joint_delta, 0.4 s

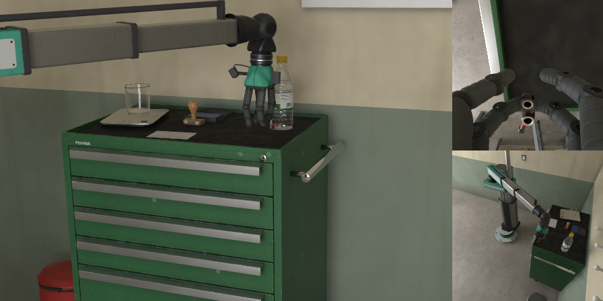R joints -58 238 266 1 -93 -31, 561 824 72, -4 -4 -100, 2 100 -5, 27, tips 19 -21 147, 18 22 147, -18 13 144, -18 -13 144. Torso joints 948. Camera 1248 -1007 502, -38 89 -25, 92 39 -2

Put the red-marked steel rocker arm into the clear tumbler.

R471484484498618612501t500500500i500500500m500483492r500517492
